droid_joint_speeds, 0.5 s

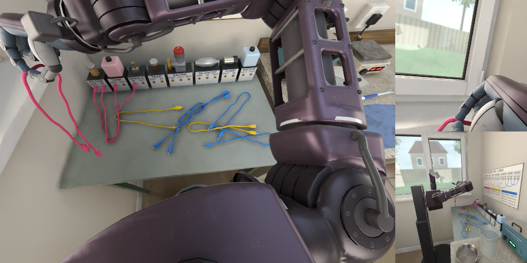R joints 110 25 -88 120 -120 31 -89, 386 175 358, -13 68 -72, 70 57 42, 0, tips 14 28 91, 16 41 91, 6 38 53, -8 36 46, -18 35 43. Torso joints 638. Base. Head -19 62. Camera 112 -23 520, 44 -15 -88, -33 -94 0

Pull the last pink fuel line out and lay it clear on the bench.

[-0.03, -0.07, -0.02, -0.05, -0.05, -0.03, 0.02, 1.00, 0.000, -0.001, 0.000, 0.000, 0.002, 0.000, 0.000, 0.000, 0.000, 0.000, 0.000, 0.000, 0.000, 0.000, 0.000, 0.003, 0.000, 0.000, 0.000, 0.00, 0.00]
